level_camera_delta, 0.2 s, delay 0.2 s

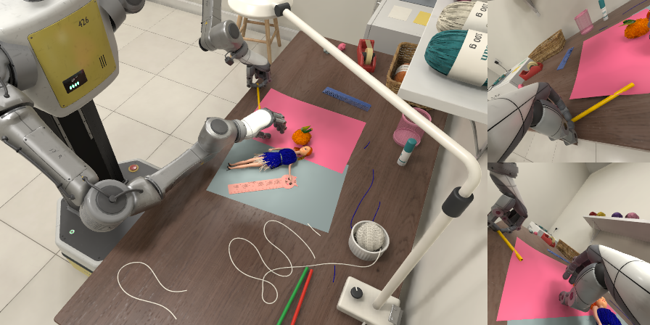R 92 807 831, 50 81 31, 70 -58 41, 23, tips 15 31 134, 25 71 135, 7 70 135, -11 71 132. L 53 828 1081, 0 100 0, -100 0 -8, 0, tips 18 -42 123, 20 -59 124, 7 -48 68, -11 -46 61. Camera 833, 0 76 65, 100 0 0

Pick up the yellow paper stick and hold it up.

R501504499500500500510t498489502i500499500m500500500r500501500 L514500525500516500500t501493497i501506497m500500500r500501500
